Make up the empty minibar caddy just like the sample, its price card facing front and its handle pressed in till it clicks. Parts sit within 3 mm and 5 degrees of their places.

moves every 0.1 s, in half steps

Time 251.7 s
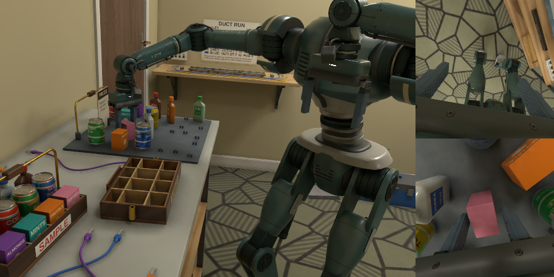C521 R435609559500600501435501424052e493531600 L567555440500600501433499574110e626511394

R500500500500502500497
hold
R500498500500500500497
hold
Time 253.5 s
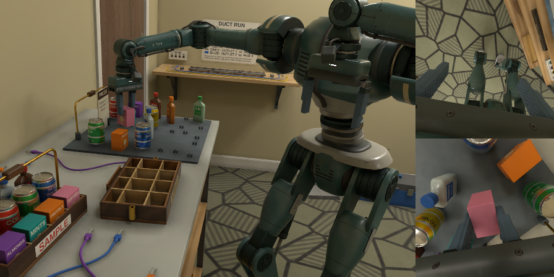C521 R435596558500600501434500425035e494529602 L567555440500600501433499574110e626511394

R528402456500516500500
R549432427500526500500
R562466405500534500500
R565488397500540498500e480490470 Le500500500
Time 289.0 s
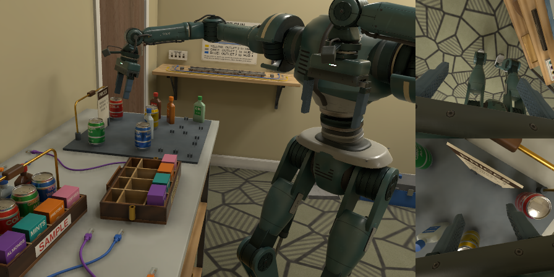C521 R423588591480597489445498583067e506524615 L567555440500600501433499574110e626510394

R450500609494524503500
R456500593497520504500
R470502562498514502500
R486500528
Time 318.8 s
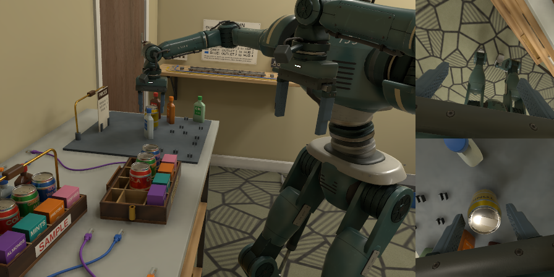C521 R453601587500600502400500499067e522528609 L548555429500600501451499587110e595510370

R500508500
hold
R500500500500500498495
hold
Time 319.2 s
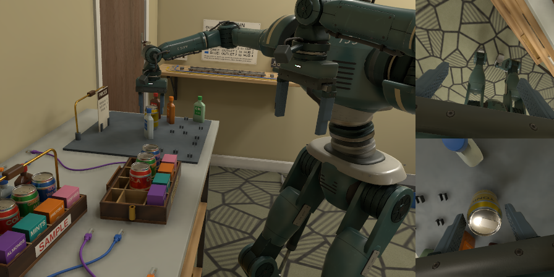C521 R453602587501600501400501499062e522528609 L548555429500600501451499587110e595510370

R500500500500500500495
hold
R500500500500500500495
hold
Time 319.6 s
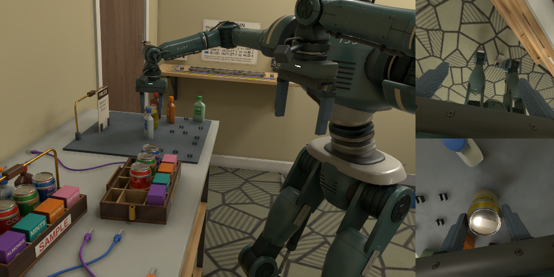C521 R453602587501600501400501499054e522528609 L548555429500600501451499587110e595510370

R500500500500500500495
hold
hold
hold
R500462500500500500495
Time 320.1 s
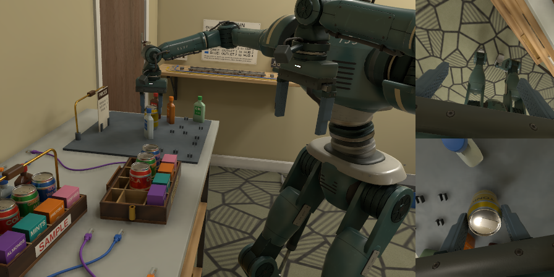C521 R453602587501600501400501499052e522528609 L548555429500600501451499587110e595510370

R500422500
R500390498500502500500
R503382490500506500500
R503388463500520500500
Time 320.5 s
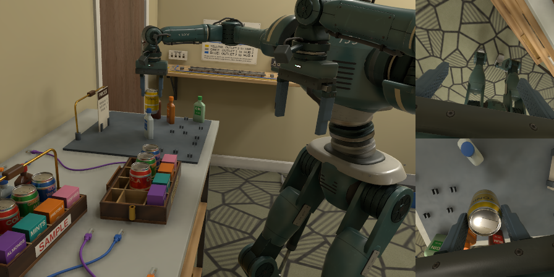C521 R453583586501600501400501501052e524526610 L548555429500600501451499587110e595510370

R505408433500536500500
R506442404500550500500
R507472388500558500500
R509492382500564500500
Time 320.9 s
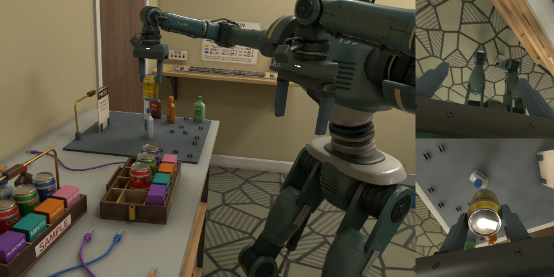C521 R454570572501600501404500528052e517528606 L548555429500600501451499587110e595510370

R508498380498564500500
R508500380498564500500e447520450
R508500380500564500500e446516445
R509498382500566500500
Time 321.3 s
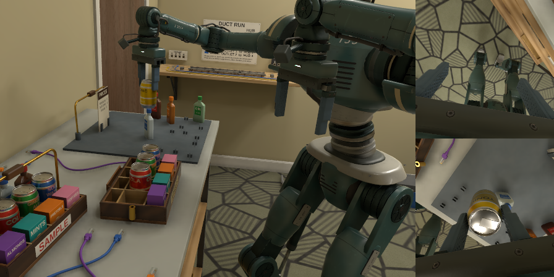C521 R456569544501600501430500571052e506533595 L548555429500600501451499587110e595510370

R509498382498564500500
R511500382498564500500
R509500382500564500500e453502421
R509498382500566500500e457484421
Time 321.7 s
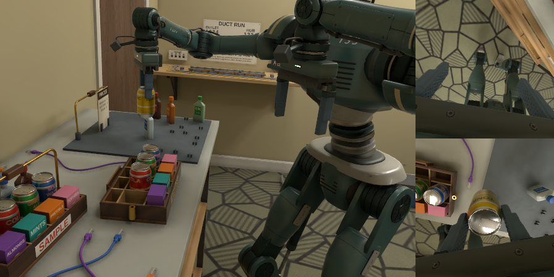C521 R457569519501600501469500595052e495535580 L548555429500600501451499587110e595510370

R509498382500566500500e461480414
R509498382498564500500e466486410
R509498382498564500500e472482407
R509498382500564500500e477480400
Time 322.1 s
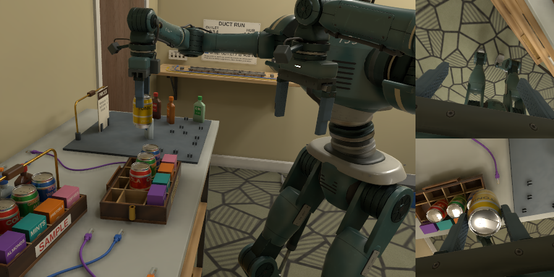C521 R459569494501600500514500599052e488531561 L548555429500600501451499587110e595510370

R509500382500564500500
R509500382500564500500
R509498382498564500500
R509498384498564502500
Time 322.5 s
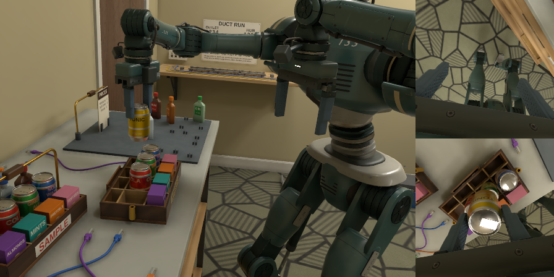C521 R461569469501600500557499582052e486529538 L548555429500600501451499587110e595510371

R509500384500564502500
R510512390500560500500
R507528400500554500500
R503552433498538500500
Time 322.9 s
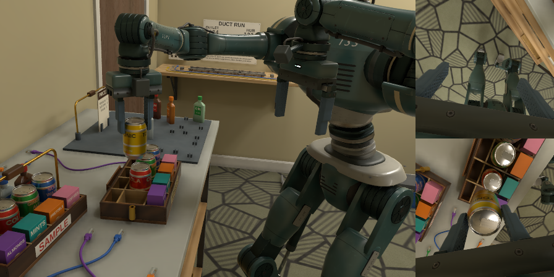C521 R462571449501600500584499554052e491528514 L548555429500600501451499587110e595510371

R502572466498520500500
R499582490
R498572498
R500544500
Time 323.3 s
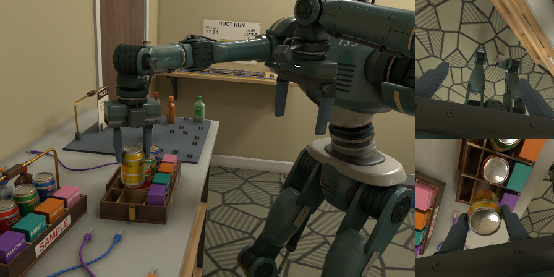C521 R462587442501600500590499543052e493535510 L548555429500600501451499587110e595510371

hold
hold
hold
R501520504
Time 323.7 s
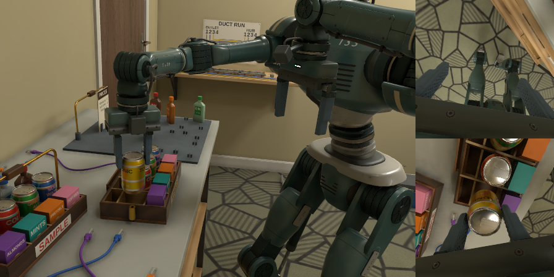C521 R463589442501600500590500543052e493536510 L548555429500600501451499587110e595510371

R503542504
R503554504
R500550502
R500540500
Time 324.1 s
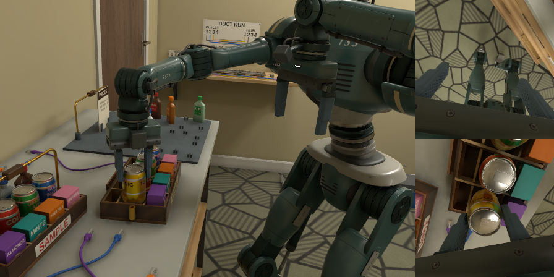C521 R463599442501600500590499543052e494541511 L548555429500600501451499587110e595511371

R500528500500500502500
R502514500
hold
R500500500
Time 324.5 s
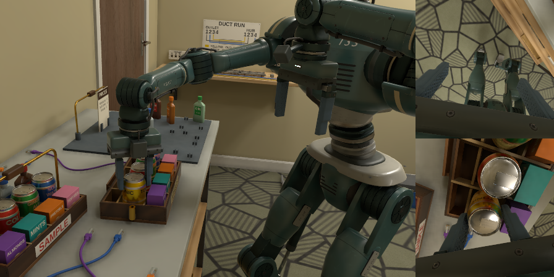C521 R463603442500600500590500543052e494543511 L548555429500600501451499587110e595510371

hold
R500500500500500500510
R500500500500500500509
hold
hold
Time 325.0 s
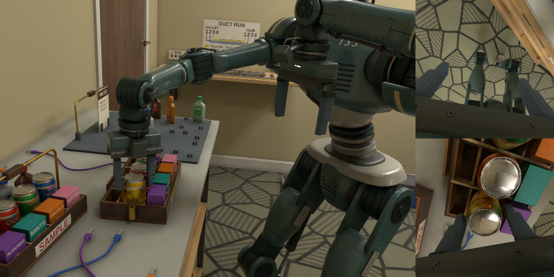C521 R463603442500600500590500543061e494543511 L548555429500600501451499587110e595511371

R500494500
R500462500
R499426504500500500495
R498406529
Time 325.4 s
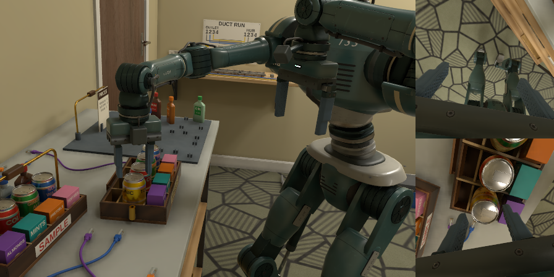C521 R463593443500600500590500543056e493539511 L548555429500600501451499587110e595510371

R496410559502498500495
R492442596502496500500
R492478620500494498495
R491500632500494498500
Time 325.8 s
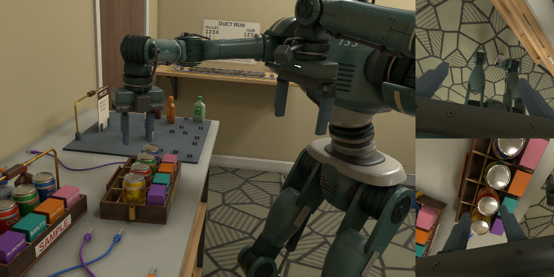C521 R461583463500600500589500546046e487535530 L548555429500600501451499587110e595511371

R491502634500494498500
R493502632502494500500
R491502632502494500500
R491502632500492498500
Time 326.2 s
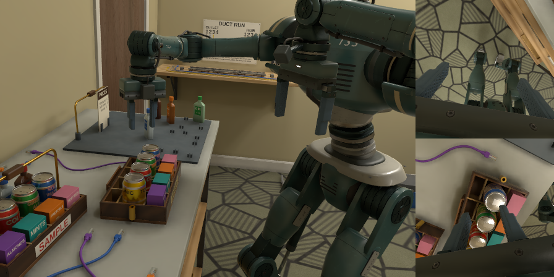C521 R460583491500600500587500550046e487536557 L548555429500600501451499587110e595511370

R491504632500492498500
R493502630502494500500
R491500630502494500500
R491500630500494500500
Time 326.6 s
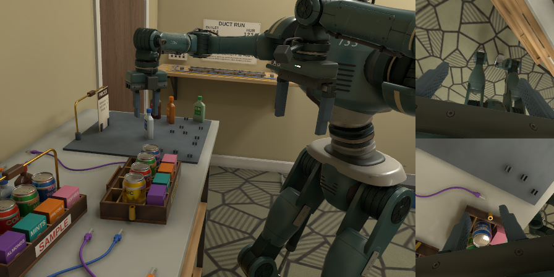C521 R458583518500600500584500554046e495535580 L548555429500600501451499587110e595511371

R491502630500494500500
R491502630502494500500
R491500628502494500500
R491500630500494500500
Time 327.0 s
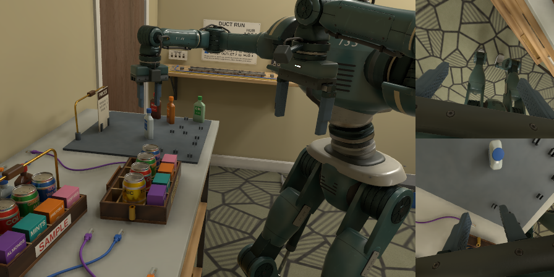C521 R457583545500600500582500558046e508532597 L548555429500600501451499587110e595511371

R491500630500494500500
R491500630500494500500
R491500630500494500500
R491500630502494500500
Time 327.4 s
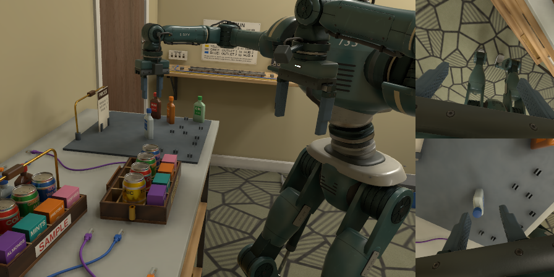C521 R455583573500600500579500561046e520529608 L548555429500600501451499587110e595511371

R491500630502492500500
R491502630500492500500
R491502630500494500500
R491500628500494500500
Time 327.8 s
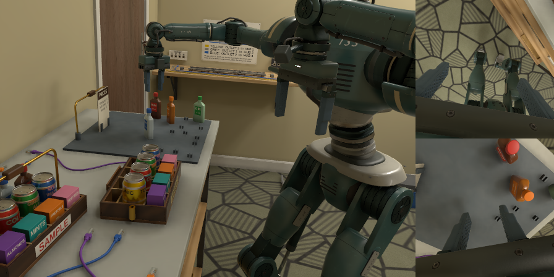C521 R454583600500600499576500565046e527526612 L548555429500600501451499587110e595511371

R490500626502494502500
R492500610502494502500
R493500586
R496500547500498500500
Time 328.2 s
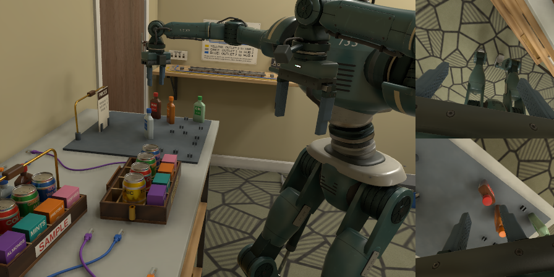C521 R452583621500600500574500567046e527526612 L548555429500600501451499587110e595511371

R498502516
hold
hold
hold
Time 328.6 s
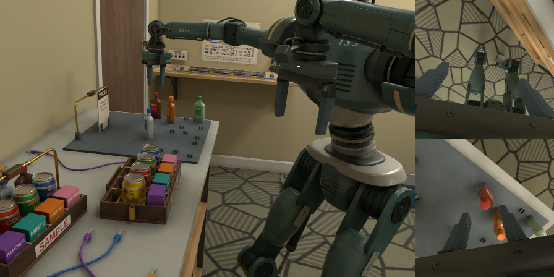C521 R452583622500600500574500567046e527526612 L548555429500600501451499587110e595511371

hold
hold
R498500498
hold
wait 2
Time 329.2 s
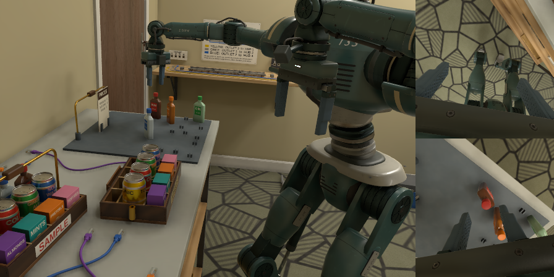C521 R452583622500600500574500567046e526526611 L548555429500600501451499587110e595510371

R502524502502492498494
R504548501502486498500
R504560499502490498494
R502552500500496500500
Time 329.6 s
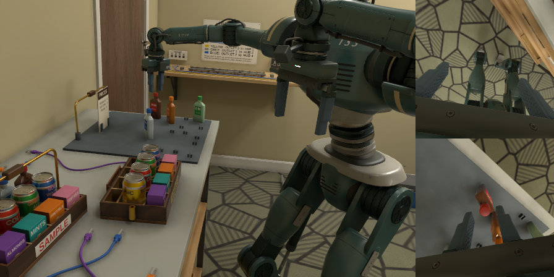C521 R453591622501600501570498572035e526527611 L548555429500600501451499587110e595511371

R500532500500500500497
R500512500500500500500
hold
R500500500500500502494
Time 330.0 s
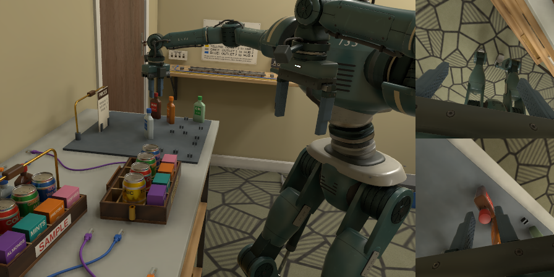C521 R453595622501600501569499572032e525527611 L548555429500600501451499587110e595510371

hold
R500500500500500500494
hold
R500500500500500500494
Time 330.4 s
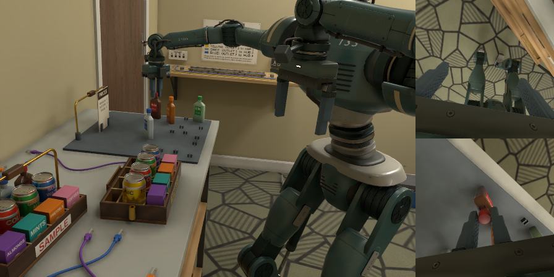C521 R453595622501600501569499572020e525527611 L548555429500600501451499587110e595511371

hold
R500500500500500500494
hold
R500500500500500500494
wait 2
R500460500
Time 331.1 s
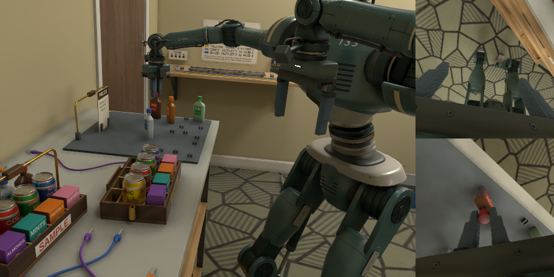C521 R453595622501600501569499572017e525527611 L548555429500600501451499587110e595510371

R500420500
R500386498500498500500
R501378490500494500500
R501388460500482500500
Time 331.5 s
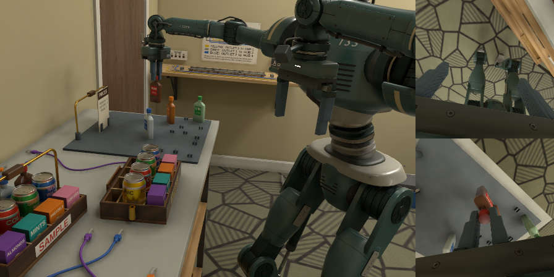C521 R453578622501600501569499573017e527525612 L548555429500600501451499587110e595510371

R503408427500468500500
R503442397500456498500
R502474379500448498500
R501496369500444500500
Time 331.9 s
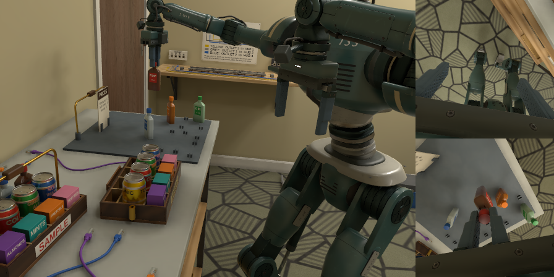C521 R453561602501600501544499590017e524526610 L548555429500600501451499587110e595510371

R503500367500442500500
R503500367498442498500
R503500369498444498500
R501500371498444500500
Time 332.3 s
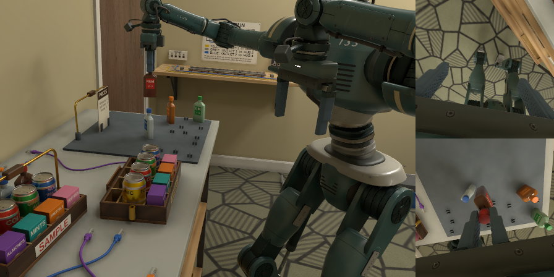C521 R453561574501600501504499600017e517529605 L548555429500600501451499587110e595510371

R503500370500444500500e446512457
R503500369500444500500
R501498369500444500500
R501500371498444500500
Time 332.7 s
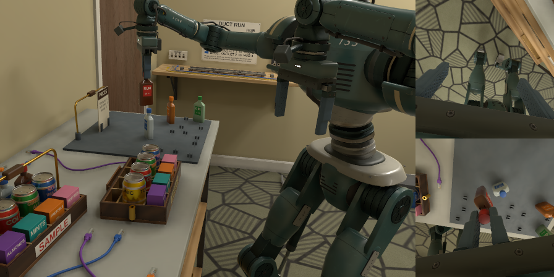C521 R453561547500600501464499593017e505532594 L548555429500600501451499587110e595510371

R501500371498444500500e444496427
R503500370500444500500e450480426
R503498369500444500500e451470420
R503498369498444500500e458472413 Le500500500
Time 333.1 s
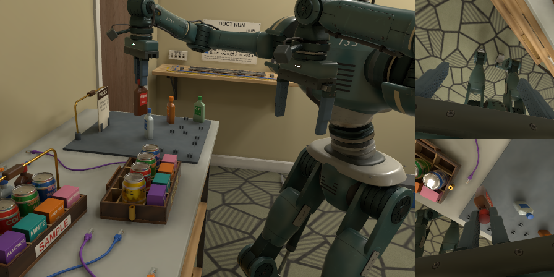C521 R454561520500600501430499571017e494529578 L548555429500600501451499587110e595510371

R501502373498444500500e464472408
R502510379500446500500e469484405
R502524389500452500500e479498414
R502552421498466500500
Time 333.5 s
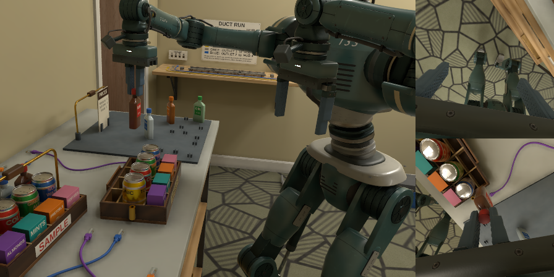C521 R454563497501600501410500543017e487525558 L548554429500600501451499587110e595510371

R499574460498482500500
R498582488
R500574498
R500546502
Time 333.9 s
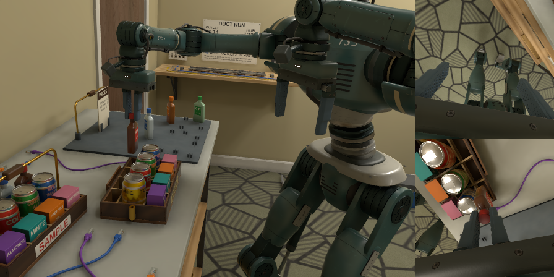C521 R454579489500600500405500532017e486532555 L548555429500600501451499587110e595510371

R500516502
hold
hold
R500500500
R500506500
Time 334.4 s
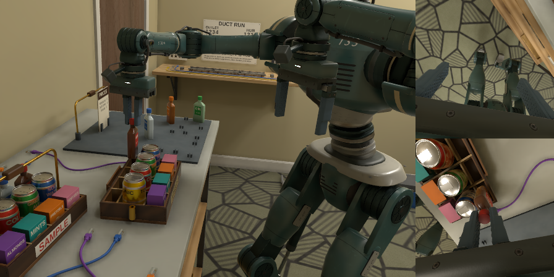C521 R454581489500600500405500532017e487533556 L548555429500600501451499587110e595510371

R502534500502502500500
R502564500
R502568500502502500500
R500552500
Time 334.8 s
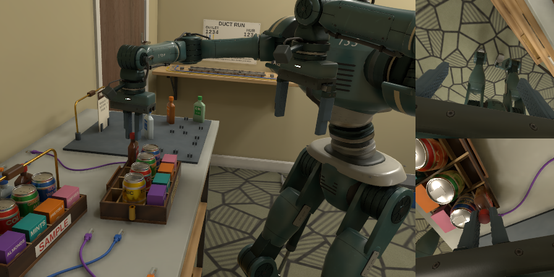C521 R454593489501600502406500533017e487537555 L548555429500600501451499587110e595510371

R502528500
hold
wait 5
R500498500
hold
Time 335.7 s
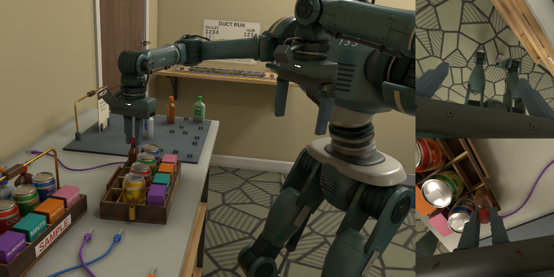C521 R454595489500600502406500533017e487538555 L548555429500600501451499587110e595510371

hold
hold
R500500500500500500510
R500500500500500500509
hold
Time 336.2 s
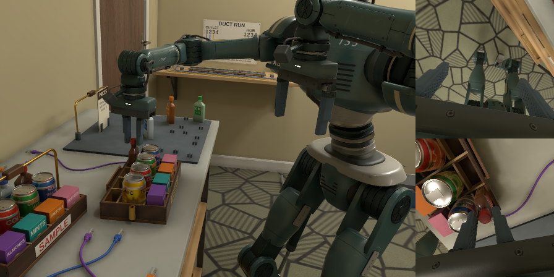C521 R454595489500600502406500533026e487538555 L548555429500600501451499587110e595510371

hold
R500480502
R501446506
R500432530500506500519
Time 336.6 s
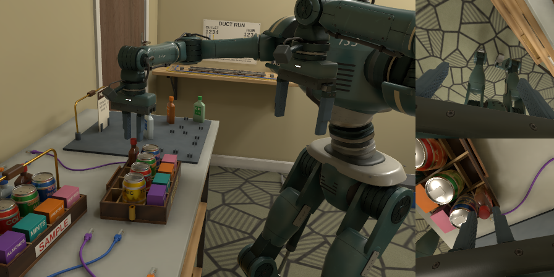C521 R454592489500600502406500533026e487536556 L548555429500600501451499587110e595510371

R500448575500514500500
R496474611500520500500
R497492628500522500500
R497500628500524500500
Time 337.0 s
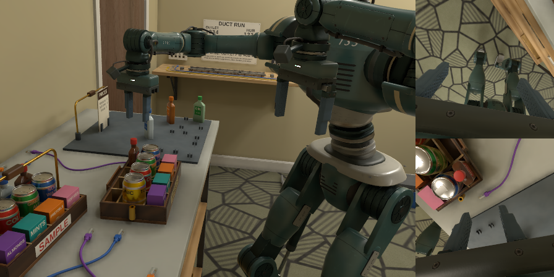C521 R454583509500600501411499545045e492533573 L548555429500600501451499587110e595510371

R496500626500524500500
R498500625500524500500
R499502627500524500500
R497500628498522500500
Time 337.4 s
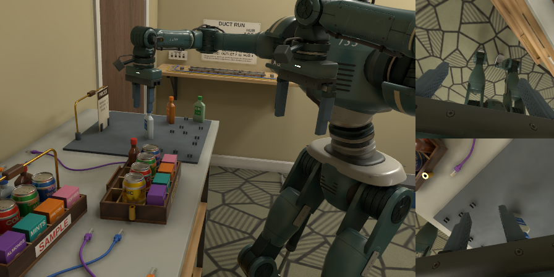C521 R454583536500600501420499560045e503532592 L548555429500600501451499587110e595510370

R496500626498522500500
R497500615500522498500
R498500595500518498500
R498500565500512500500
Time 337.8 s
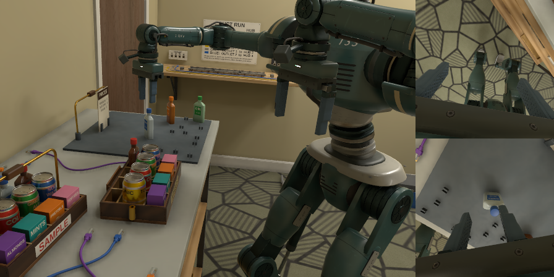C521 R453583560500600500430501571045e514530603 L548555429500600501451499587110e595510370

R498500531
R499500506
hold
hold
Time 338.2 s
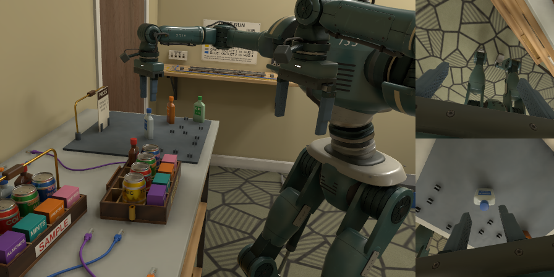C521 R453583563500600500431500573045e516529605 L548555429500600501451499587110e595510371

hold
R504528501502502500494
R506554501502502498500
R504562501502502498494
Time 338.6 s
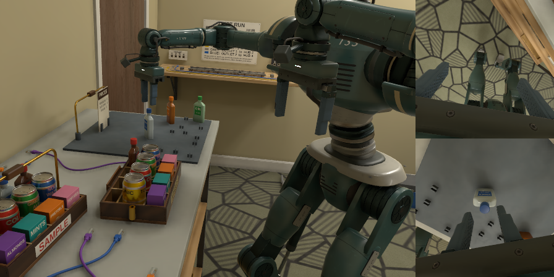C521 R454588564501600501432500573039e516530605 L548555429500600501451499587110e595510371

R500550500500500500494
R500528500500500500496
R502510500
hold
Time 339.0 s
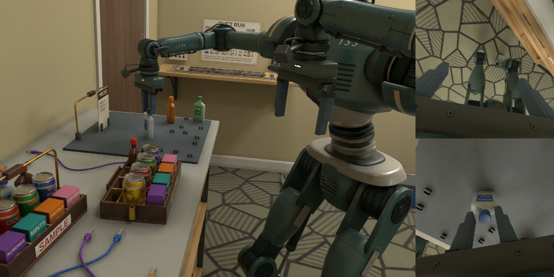C521 R454595564501600501432500573031e515531604 L548555429500600501451499587110e595510371

R500500500500500500494
hold
R500500500500500500494
hold
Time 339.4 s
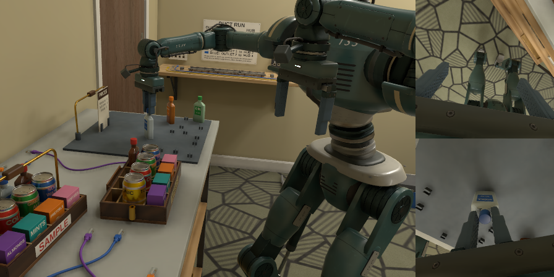C521 R454595564501600501432500573019e515531604 L548555429500600501451499587110e595510371

R500500500500500500494
hold
hold
R500500500500500500494
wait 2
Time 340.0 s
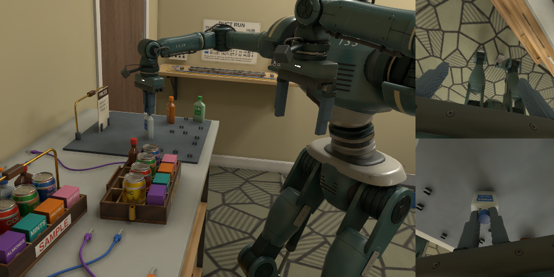C521 R454595564501600501432500573017e515531604 L548555429500600501451499587110e595510371

R500462500
R500420500
R500388498
R501380490500502500500
